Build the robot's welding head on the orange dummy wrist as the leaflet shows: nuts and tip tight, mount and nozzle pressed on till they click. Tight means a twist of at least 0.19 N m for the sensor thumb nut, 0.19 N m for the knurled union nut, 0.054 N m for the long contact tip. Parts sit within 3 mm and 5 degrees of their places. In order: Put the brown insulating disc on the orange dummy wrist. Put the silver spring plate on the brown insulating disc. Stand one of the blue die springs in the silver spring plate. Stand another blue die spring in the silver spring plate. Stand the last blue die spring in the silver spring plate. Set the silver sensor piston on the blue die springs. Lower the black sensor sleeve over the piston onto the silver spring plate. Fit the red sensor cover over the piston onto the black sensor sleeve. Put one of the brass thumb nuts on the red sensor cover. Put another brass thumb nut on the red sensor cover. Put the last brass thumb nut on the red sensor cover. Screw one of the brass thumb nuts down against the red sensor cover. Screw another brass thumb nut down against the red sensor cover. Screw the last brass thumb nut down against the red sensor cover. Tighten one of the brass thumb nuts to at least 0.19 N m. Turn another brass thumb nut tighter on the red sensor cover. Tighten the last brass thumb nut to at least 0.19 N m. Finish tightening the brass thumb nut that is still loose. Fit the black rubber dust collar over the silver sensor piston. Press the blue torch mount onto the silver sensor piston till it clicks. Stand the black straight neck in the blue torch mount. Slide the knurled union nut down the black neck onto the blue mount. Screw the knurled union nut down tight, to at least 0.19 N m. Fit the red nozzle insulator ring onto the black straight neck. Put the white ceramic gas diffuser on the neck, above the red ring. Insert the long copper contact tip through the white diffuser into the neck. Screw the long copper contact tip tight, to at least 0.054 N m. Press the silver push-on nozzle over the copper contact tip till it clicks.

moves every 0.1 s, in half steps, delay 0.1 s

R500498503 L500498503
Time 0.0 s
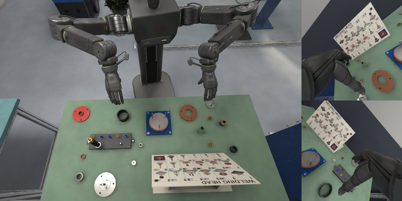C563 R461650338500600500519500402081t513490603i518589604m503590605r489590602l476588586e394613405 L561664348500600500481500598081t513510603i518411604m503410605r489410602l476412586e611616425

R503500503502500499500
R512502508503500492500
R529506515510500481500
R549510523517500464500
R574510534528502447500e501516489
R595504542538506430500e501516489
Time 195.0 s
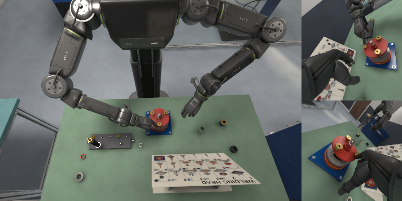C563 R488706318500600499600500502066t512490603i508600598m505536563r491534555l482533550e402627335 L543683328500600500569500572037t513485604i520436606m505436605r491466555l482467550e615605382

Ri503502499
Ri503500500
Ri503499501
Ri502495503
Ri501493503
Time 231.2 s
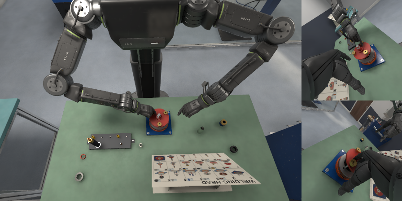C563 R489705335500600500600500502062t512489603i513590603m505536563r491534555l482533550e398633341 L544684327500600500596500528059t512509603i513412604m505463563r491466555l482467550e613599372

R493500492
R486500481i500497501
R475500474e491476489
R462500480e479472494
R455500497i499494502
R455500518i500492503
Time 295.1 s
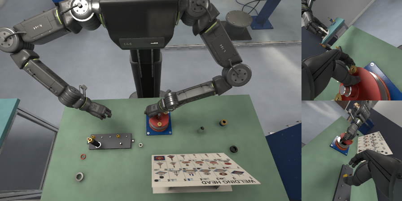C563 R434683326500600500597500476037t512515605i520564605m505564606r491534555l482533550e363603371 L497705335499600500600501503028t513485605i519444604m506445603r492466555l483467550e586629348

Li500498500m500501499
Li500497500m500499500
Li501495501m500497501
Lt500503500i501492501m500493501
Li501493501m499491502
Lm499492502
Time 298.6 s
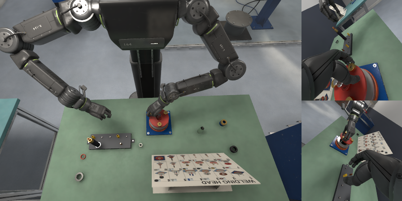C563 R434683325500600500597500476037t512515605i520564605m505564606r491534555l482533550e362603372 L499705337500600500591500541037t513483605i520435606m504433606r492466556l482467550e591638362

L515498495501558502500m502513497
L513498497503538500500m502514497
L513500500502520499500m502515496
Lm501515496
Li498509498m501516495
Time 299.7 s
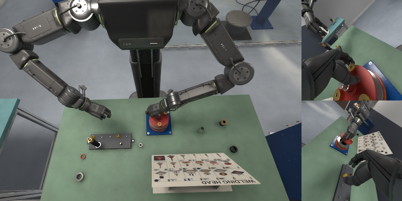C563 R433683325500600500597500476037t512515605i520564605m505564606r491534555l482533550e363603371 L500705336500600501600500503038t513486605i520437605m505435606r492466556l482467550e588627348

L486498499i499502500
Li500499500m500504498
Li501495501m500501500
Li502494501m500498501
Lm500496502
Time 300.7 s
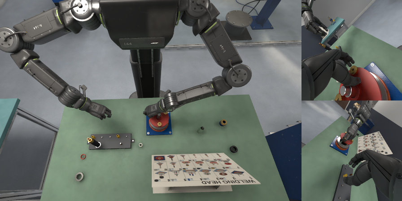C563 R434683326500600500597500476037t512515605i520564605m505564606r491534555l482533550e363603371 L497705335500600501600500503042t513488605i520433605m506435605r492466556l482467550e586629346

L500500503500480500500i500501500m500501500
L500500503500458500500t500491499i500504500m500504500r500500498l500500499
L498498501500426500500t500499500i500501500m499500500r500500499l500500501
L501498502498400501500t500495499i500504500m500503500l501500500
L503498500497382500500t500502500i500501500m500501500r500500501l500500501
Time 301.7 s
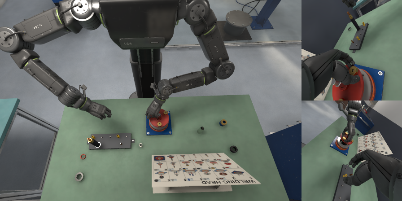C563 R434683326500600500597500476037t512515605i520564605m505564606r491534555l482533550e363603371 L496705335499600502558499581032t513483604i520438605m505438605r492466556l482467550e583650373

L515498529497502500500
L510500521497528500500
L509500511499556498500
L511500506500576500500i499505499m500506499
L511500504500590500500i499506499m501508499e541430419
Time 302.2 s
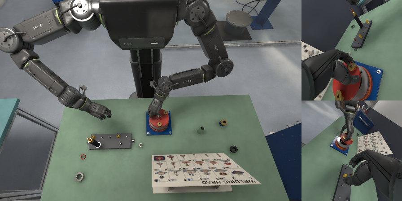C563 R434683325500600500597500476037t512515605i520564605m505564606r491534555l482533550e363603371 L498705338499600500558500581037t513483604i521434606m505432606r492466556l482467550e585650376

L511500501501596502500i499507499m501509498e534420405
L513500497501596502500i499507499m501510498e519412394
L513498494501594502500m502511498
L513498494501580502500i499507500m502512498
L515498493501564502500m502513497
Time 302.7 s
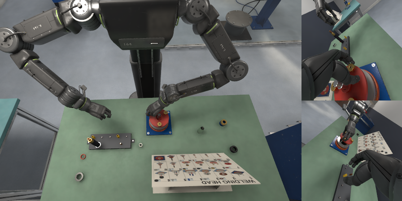C563 R434683325500600500597500476037t512515605i520564605m505564606r491534555l482533550e362603372 L499705337500600500595500531036t513483604i520437605m504432606r492466556l482467550e590635359

L512498495501540502500i500506500m501513497
Li500506499m501514496
L510498502502510499500
Lm501515496
Li498507498m501515495
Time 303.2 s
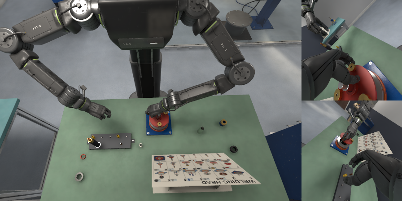C563 R433683325500600500597500476037t512515605i520564605m505564606r491534555l482533550e363603371 L500705336499600500600501503035t513483604i521436606m505434606r492466556l482467550e588626348

L510500505i498508498m501516495
L507500505t500503500i498505498m501514495
L493500501
L480498496500500500500
L479498497i499504500m500512496
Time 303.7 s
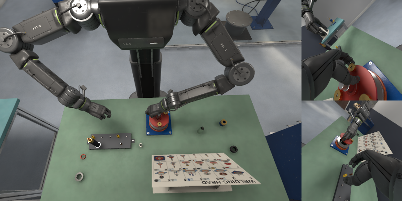C563 R433683325500600500597500476037t512515605i520564605m505564606r491534555l482533550e363603371 L499705336499600501600501503036t513485604i520437605m506435605r492466556l482467550e588626347

Li499501500
Li500497501m499504498
L497498500i501495501m500501499
Lm500499500
Lm500496501
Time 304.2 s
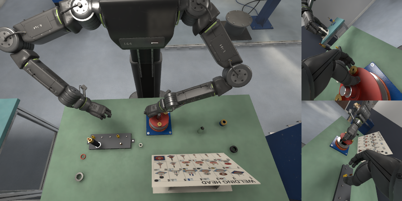C563 R434683326500600500597500476037t512515605i520564605m505564606r491534555l482533550e363603371 L497705335499600501600501503032t513486604i519438605m506445602r492466556l482467550e585628346

Lt500501500i500498500m499491503
Lt500502500i500497500m499490503
hold
hold
L501498502500498500500t500496500i500503500m500503500
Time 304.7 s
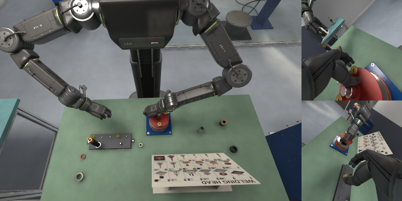C563 R434683326500600500597500476037t512515605i520564605m505564606r491534555l482533550e363603371 L497705335499600501600501503041t513487604i520433605m505434605r492466556l482467550e585627345

L503498503500484500500i500501500m500502500
L501500504500464500500t500491499i500504500m500504499r500500499l501500499
L501500504499438498500t500499500i500501500m500501500r499500500l501500500
L501500502499414498500t500495499i500504499m500503499r500500499l500500499
L503498500497396500500t500502500i500502500m500501500r500500501l500501500
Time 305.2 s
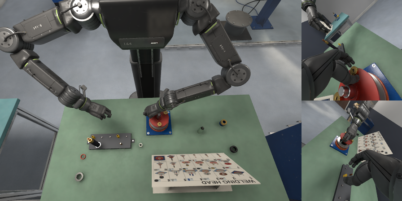C563 R434683325500600500597500476037t512515605i520564605m505564606r491534555l482533550e363603371 L496705335500600501598500518032t513481604i520436605m505437605r492466555l482467550e587632351

L504498499497386500500l500501500
L506498498497382500500l500500501e468584604
L504498499497386500500
L504498499497404500500
L503498503497424500500
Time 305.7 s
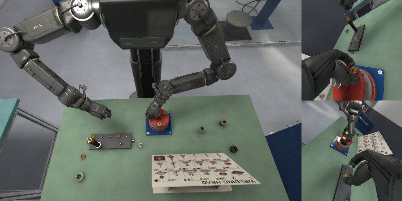C563 R434683326500600500597500476037t512515605i520564605m505564606r491534555l482533550e363603371 L497705335500600502562499578032t513483604i520438605m505438605r492466556l482467550e584649371

L507498518497452500500
L512500532497476500500
L512500532499504498500
L508500522499526498500l501500499
L508502512500550500500e541466467
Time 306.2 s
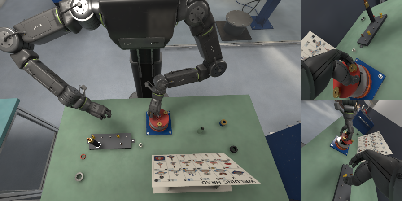C563 R434683325500600500597500476037t512515605i520564605m505564606r491534555l482533550e363603371 L498705338499600500534500594036t513483604i520435606m505435606r492466556l482467551e579655380

L508502509500568500500i499505499m500506499e549450450
L511500506500582500500i499506499m501507499
L511500504501588502500i499507499m501508499
L513500502503592500500i500508499m501509499
L511500501503592500500i500509499m502510498
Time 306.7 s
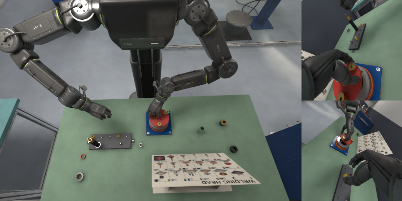C563 R434683325500600500597500476037t512515605i520564605m505564606r491534555l482533550e363603371 L499705338500600499570501571038t513483604i520433605m504433606r492466556l482467550e588646372

L511500501503592500500i500510499
L513498497501588502500i499509499m502511498
L513498497501576502500i499509499m502512498
L513498494501558502500i499507499m502513497e484428414
L513498497501536502500m501514496
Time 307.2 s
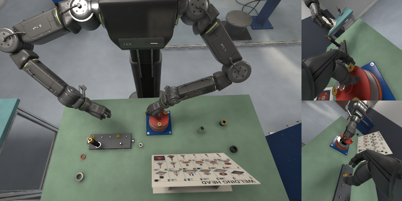C563 R433683325500600500597500476037t512515605i520564605m505564606r491534555l482533550e362603372 L500705337500600499598500519035t513483604i521438605m505433606r492466556l482467550e590632354

Li498507499m501514496
Lm501515496
L511500504502504499500m501516495
L511500504i498509498
Lm500517494
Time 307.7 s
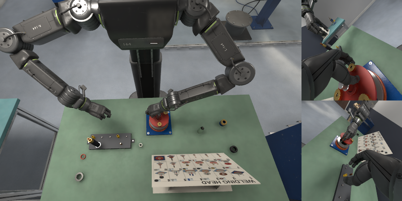C563 R433683325500600500597500476037t512515605i520564605m505564606r491534555l482533550e362603372 L500705336499600500600501503036t513483604i520437606m505434606r492466556l482467550e588626347

Lm500518494
L508500503t500503501i498506499m500515495
L494500500m501515495
L480498496m501515494
L479498494t500501500i498505499
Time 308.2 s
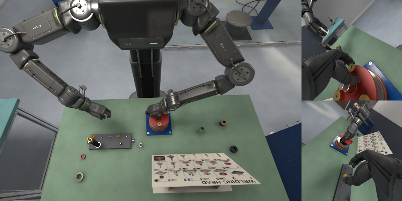C563 R434683325500600500597500476037t512515605i520564605m505564606r491534555l482533550e363603371 L499705336499600500600501503036t512486605i520438605m506436605r492466556l482467550e587626346

Li499502499m500510496
hold
Li501495501m500502499
Li501494501m500499500
Li501495501m500497501
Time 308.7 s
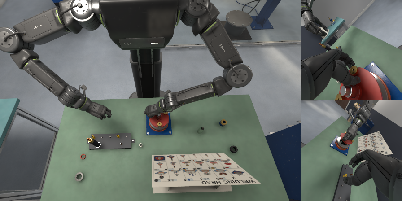C563 R434683326500600500597500476037t512515605i520564605m505564606r491534555l482533550e363603371 L497705335500600501600500503032t512486605i519439605m506445602r492466556l482467550e585627345

Lm500496502
Lt500502500i501497500m499491503
Lm499491502
Li500498500m499493501
hold
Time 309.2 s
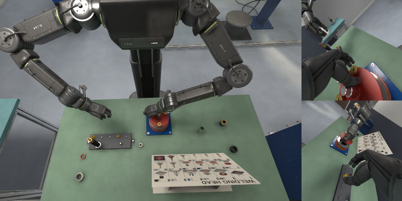C563 R434683326500600500597500476037t512515605i520564605m505564606r491534555l482533550e363603371 L497705335500600500600500503041t512488605i520434605m506435605r492466556l482467550e585627344

hold
L500500503500496500500t500495500i500503500m500503500
L500500503500478500500i500501500m500501500r500500499
L501500504500452500500t501491499i500504500m500503500r500500498l500500499
L500500506500418500500t500499500i500501500m500501500r500500499l500500501
L503498503497394500500t500495499i500504500m500503500l499500500
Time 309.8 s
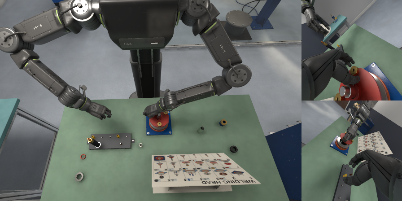C563 R434683325500600500597500476037t512515605i520564605m505564606r491534555l482533550e363603371 L496705335500600501599500512035t513483605i520435605m505435605r492466555l482467550e586630348

L504498499497392500500t500502500i500502500r500500501l500500501
L510498499497404500500
L516498510497436500500
L524500522
L522500523
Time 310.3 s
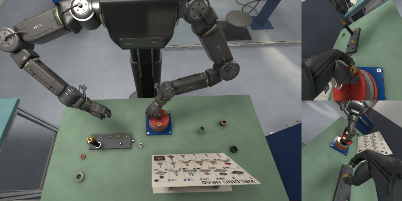C563 R434683326500600500597500476037t512515605i520564605m505564606r491534555l482533550e363603371 L497705336500600501573500568032t513483604i520438605m505438605r492466556l482467550e586645368

L516500515497498500500
L510500512500504500500
L508500509500506500500i499505499m500506499
L507500508500508500500i499507499m500508499
L505502506500508500500i499508499m500509498
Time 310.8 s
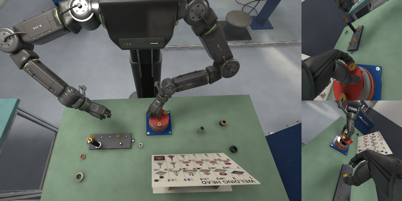C563 R434683325500600500597500476037t512515605i520564605m505564606r491534555l482533550e363603371 L499705338499600500570501571038t513483604i520433606m505432606r492466556l482467550e588645372

L505502506500508500500i499509499m500510498
L505502506500508500500i499510499m500511498
L507500508502508499500i499511499m500512498
L507500508502508499500i499512498m500513497
Li499512498m500513497
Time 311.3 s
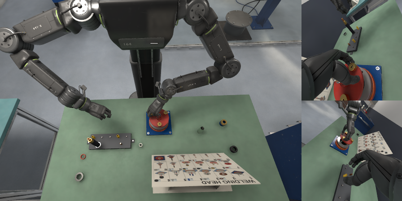C563 R434683325500600500597500476037t512515605i520564605m505564606r491534555l482533550e363603371 L499705337499600499574501567037t513483604i520434606m505433606r492466556l482467550e589645371

L507502508500508500500i499512498m500514497
Li498512498m500514496
L506502510500508500500i498513498m500514496e505490488
L506502510502508499500m500514496
L506500510502508499500m500515495
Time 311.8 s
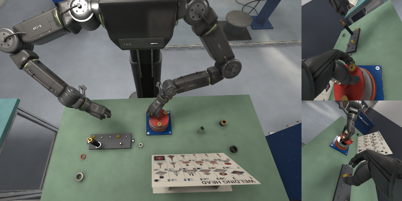C563 R433683325500600500597500476037t512515605i520564605m505564606r491534555l482533550e363603372 L499705337499600499577501564036t513483604i521436606m505435606r492466556l482467550e589644369

L508500512502508499500i498513497
L508500512502508499500i498513497m500515495
L508500512502508499500
L509500511500508500500i498513497m500516495
L509500511500508500500i498514497
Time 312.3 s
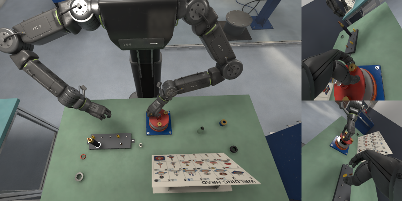C563 R433683325500600500597500476037t512515605i520564605m505564606r491534555l482533550e362603372 L499705337500600499580501560035t513483604i520437605m505436605r492466556l482467550e590642367

L508502512501508502500m501516495
L508502512503508500500m501516495
L508500512503508500500m501516495
L509500513502508499500
L509500513502508499500i499514497m501517494
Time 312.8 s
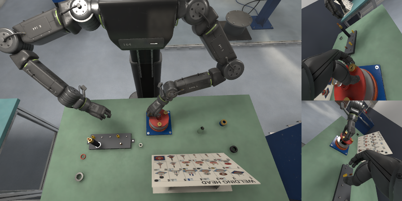C563 R433683325500600500597500476037t512515605i520564605m505564606r491534555l482533550e362603372 L499705337499600499583501556034t513483604i520437605m505436605r492466556l482467550e590641366

L509500513500508500500i499515497
L509500513500508500500
Lm500517494
Li498515496
Lm500517494
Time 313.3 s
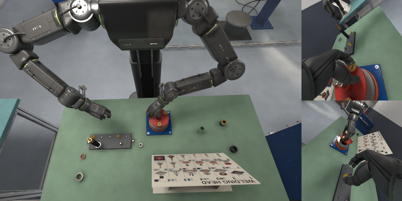C563 R433683325500600500597500476037t512515605i520564605m505564606r491534555l482533550e362603372 L499705337499600499585501553034t513483604i521437606m506437605r492466556l482467550e590640365

L507502515
Lm500518494
hold
Li497515496
L509500516502504499500
L509500516502506499500m499517493
L510500515502508499500
L510500515503508500500
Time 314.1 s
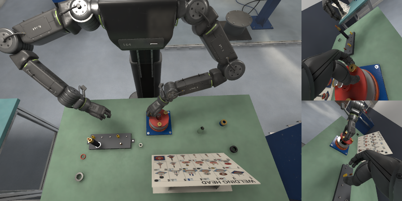C563 R433683325500600500597500476037t512515605i520564605m505564606r491534555l482533550e362603372 L499705337499600499586501552033t513483604i519438605m505437605r492466556l482467550e590640365

L510500512503508500500
L510500512503508500500
L510500512502508499500i499515496
L512500514502508499500
L512500514500508500500i500516497m501517494
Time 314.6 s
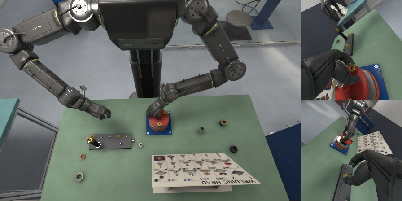C563 R433683325500600500597500476037t512515605i520564605m505564606r491534555l482533550e362603372 L499705336499600500588501548033t513483604i519437605m504438605r492466556l482467550e591639363

L512500514500508500500
L510500515500508500500
L510502515502508499500i498516496m501517494
L509502513502508499500
L509502513502508499500
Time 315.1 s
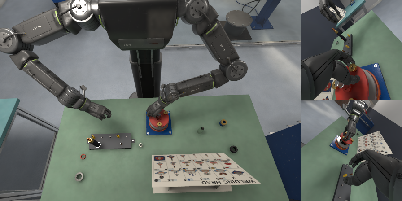C563 R433683325500600500597500476037t512515605i520564605m505564606r491534555l482533550e362603372 L499705336499600499590501544033t513483604i521438606m504438605r492466556l482467550e591638362

L510500515502510499500
Lm501517494
L512500514503508500500
L512502514503508500500
L510502515502510499500i497516495
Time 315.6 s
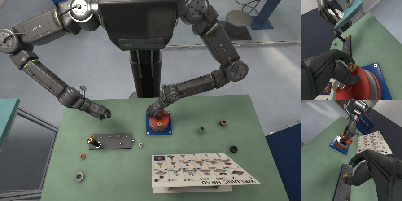C563 R433683325500600500597500476037t512515605i520564605m505564606r491534555l482533550e362603372 L499705336499600499592501540033t513483604i521438606m505438605r492466556l482467550e591637361

L512502516502510499500m501516493
L512500516502510499500
hold
L512500516502508499500i498516496m500516494
L512500516500510500500
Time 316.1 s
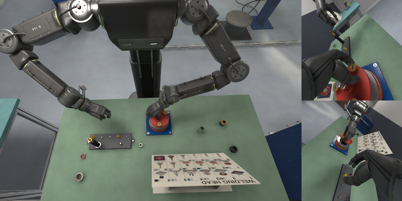C563 R433683325500600500597500476037t512515605i520564605m505564606r491534555l482533550e362603372 L499705336499600499593501535033t513483604i520437605m506438605r492466556l482467550e591636359

hold
L513500515503510500500
L513502515503510500500
Li498517496m500515494
L512500516502506499500
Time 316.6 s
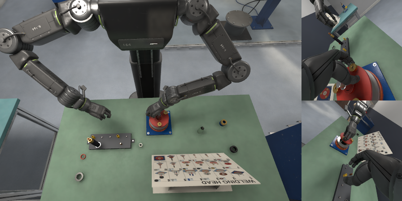C563 R433683325500600500597500476037t512515605i520564605m505564606r491534555l482533550e362603372 L499705336499600499595501531033t513483604i519437605m506438605r492466556l482467550e591634358

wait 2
Li499518495
hold
Li499519495m501515495
hold
L512502516502506499500
hold
